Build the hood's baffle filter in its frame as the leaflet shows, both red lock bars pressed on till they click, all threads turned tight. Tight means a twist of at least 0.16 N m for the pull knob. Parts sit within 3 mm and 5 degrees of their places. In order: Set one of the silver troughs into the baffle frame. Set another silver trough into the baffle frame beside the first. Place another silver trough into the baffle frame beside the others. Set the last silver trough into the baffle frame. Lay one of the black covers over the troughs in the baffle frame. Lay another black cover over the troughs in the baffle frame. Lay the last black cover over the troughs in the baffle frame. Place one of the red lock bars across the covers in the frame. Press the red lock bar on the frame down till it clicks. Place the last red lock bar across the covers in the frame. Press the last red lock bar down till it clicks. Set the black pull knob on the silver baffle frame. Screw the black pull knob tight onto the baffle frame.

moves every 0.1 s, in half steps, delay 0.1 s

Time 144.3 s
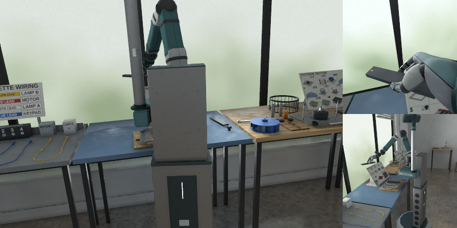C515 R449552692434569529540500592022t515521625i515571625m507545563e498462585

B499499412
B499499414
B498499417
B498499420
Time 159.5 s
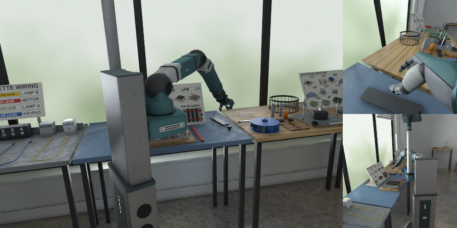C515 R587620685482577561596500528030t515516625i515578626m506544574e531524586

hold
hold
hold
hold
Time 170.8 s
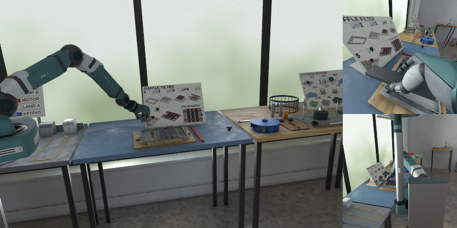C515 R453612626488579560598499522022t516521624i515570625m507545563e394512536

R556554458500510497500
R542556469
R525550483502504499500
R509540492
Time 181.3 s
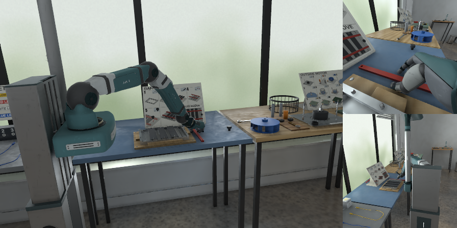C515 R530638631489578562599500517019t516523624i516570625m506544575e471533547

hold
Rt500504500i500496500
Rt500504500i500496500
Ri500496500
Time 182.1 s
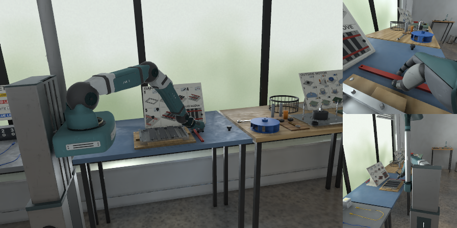C515 R530638631489578562599500517007t515531624i515561625m506544575e471533547

Rt500504500i501495500
Rt500502499i500497499m500500499
Rt500507498i501493497m500500497
Rt501511497i502490496
Rt500507498i501495498m500500497
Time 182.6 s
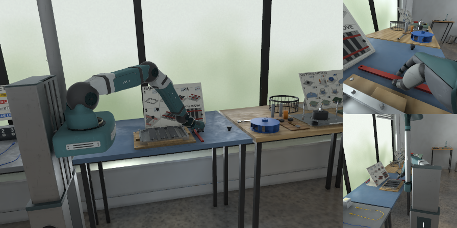C515 R530638631489578562599500517005t515532624i516559625m506544573e471533547

R502496499t500505499i500497499m500500497
R502478499i500496499m500500497
R500454500m500500497
R496428501t501506499i501494499m500500497
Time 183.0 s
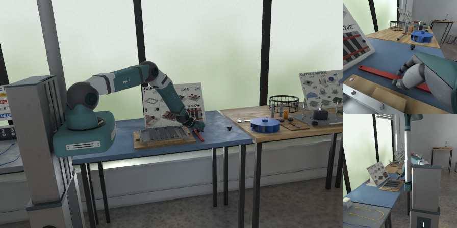C515 R530636631489578562599500517005t515532624i516560625m507544569e471529546

R486414498500498500500
R455422498500494500500t501506498i501494498m500500497
R421444494498490501500
R398466495498488501500t501508498i501493498m500500498
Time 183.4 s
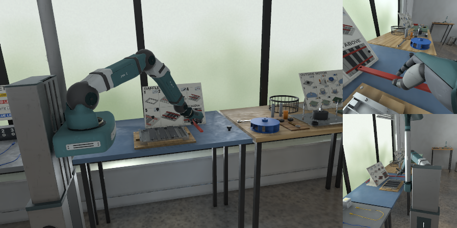C515 R527622630489578562598500518005t515532625i516559626m507544566e468517545

R393480494500486500500t501509497i501492497m500500498
R388486495500486500500t501510497i501490497
R385488495500484500500t502511496i502489496
R385488495498484501500t502513496i502488496m500501499
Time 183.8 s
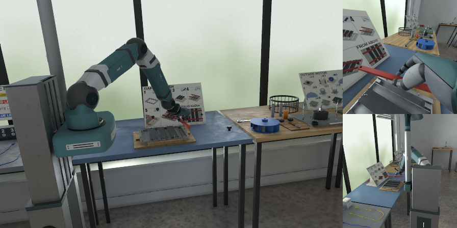C515 R506616628483578561596499527004t515533624i516559625m507544564e459505545

R385488495498484501500
R385486495500484500500
R385488495500482500500
R385488495500482500500
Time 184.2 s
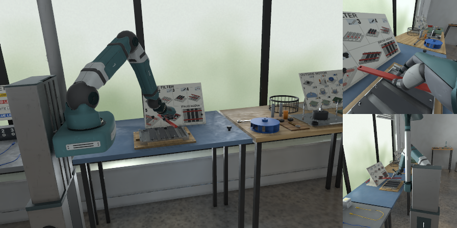C515 R483614627477578558593500538004t515533624i516559625m507545563e450498545

R385488495498482501500
R385486495500480503500
R385486495500480500500
R385486495500480500500
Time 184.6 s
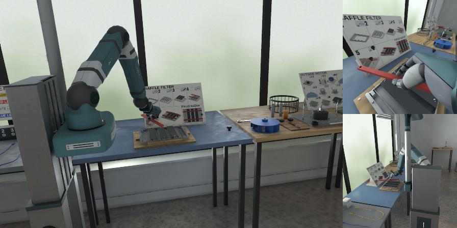C515 R458611625468578554586500551004t515533624i516559625m507545563e437491545

R387486496500480500500
R387488493500478500500
R387486493500478500500
R385486495500478503500
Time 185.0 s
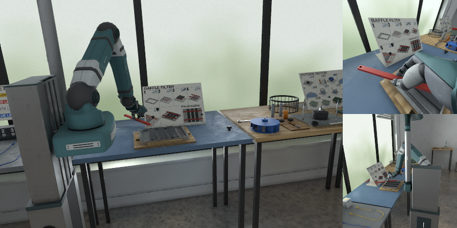C515 R438608624462578549579499562004t515533624i516559625m507545563e430488545

R385486495500478503500
R393488494500478500500
R403488494500480500500
R421490494501484502500
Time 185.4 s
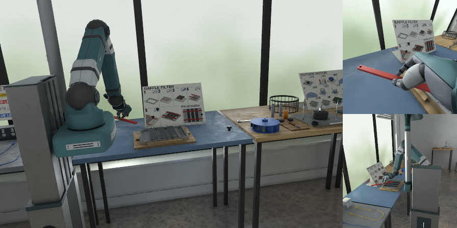C515 R416606622455578543569500573004t515533624i516559625m507545563e420485544

R442492495501488502500
R468496498
hold
Rt501508498i501492497
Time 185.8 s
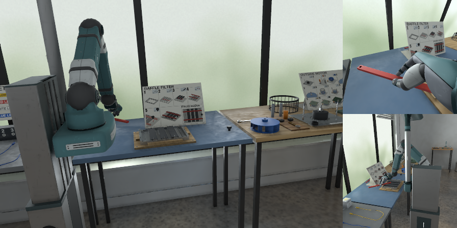C515 R404604621451578539562500578004t515533624i516559625m507545563e415484543

Rt501505499i501495499
Rm500499501
hold
Rm500499502 B501500500
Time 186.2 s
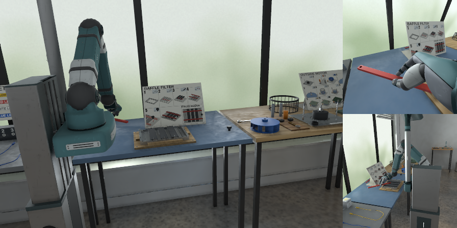C515 R404604621451578539562500578005t515533624i516560626m507545563e415484543

B505500500
B511500500
B517500500
B523500500
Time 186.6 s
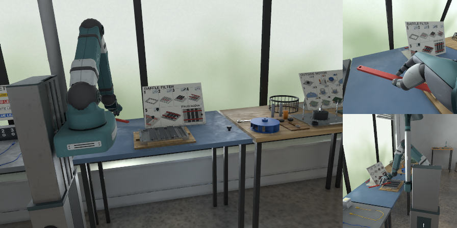C515 R406604622451578539562500578005t516533624i516560626m507544565e418484544

B528500500
R500500500 B534500500
B539500500
B545500500
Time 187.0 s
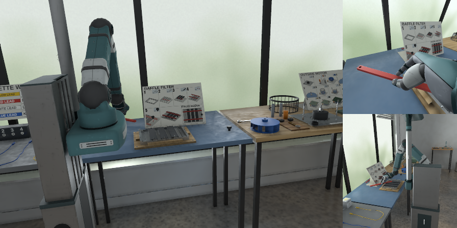C515 R418604624451578539562500578005t516533624i516560626m507544565e432484546

B549500500
B554500500
B558500500
B562500500
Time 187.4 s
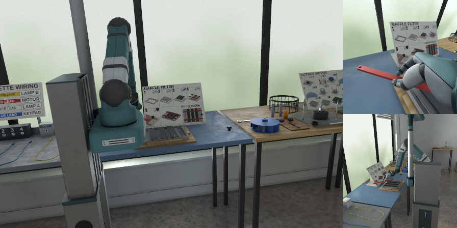C515 R438604627451578539562500578005t516533624i516560626m507544565e453484549

B566500500
B569500500
B571500500
B573500500
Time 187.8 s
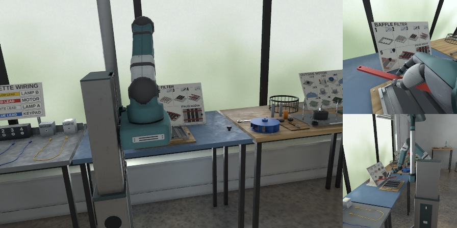C515 R466604631451578539562500578005t516533624i516560626m507544565e480484553

B576500500
B578500500
B579500500
B579500500
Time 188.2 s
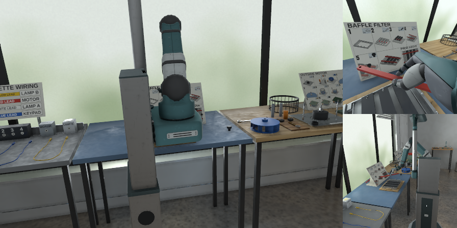C515 R497604636451578539562500578005t516533624i516560626m507544565e512484558

B578500500
B578500500
B578500500
B577500500
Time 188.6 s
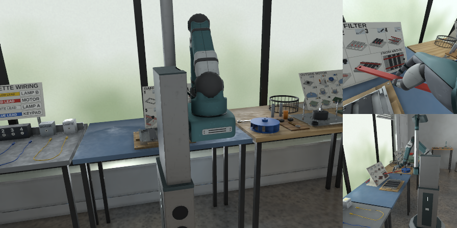C515 R528604641451578539562500578005t516533624i516560626m507544565e543484563

B575500500
B573500501
B570500501
B567500500
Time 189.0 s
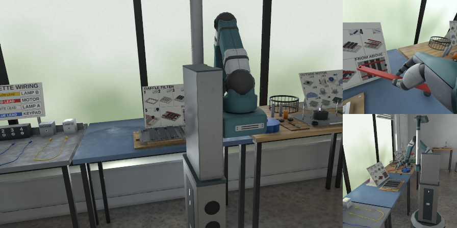C515 R555604646451578539562500579005t516533624i516560626m507544565e566484567

B564500500
B560500500
B556500500
B552500500
